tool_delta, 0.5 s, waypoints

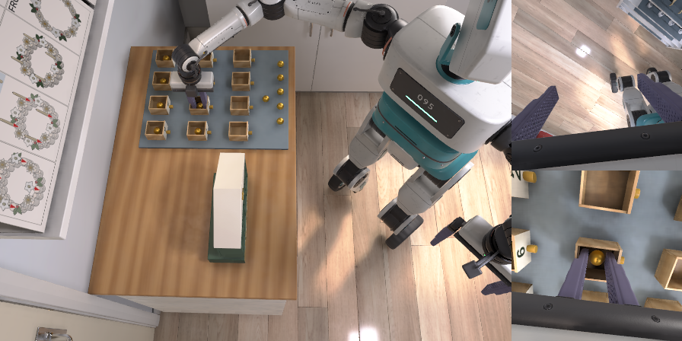R -234 1247 765, 0 100 0, 100 0 -4, 27. L 414 943 169, 0 100 0, -65 0 76, 128. Base. Camera 2126, -3 92 39, 100 3 0

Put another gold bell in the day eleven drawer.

R501502464500499499500 L500500501 B500500501
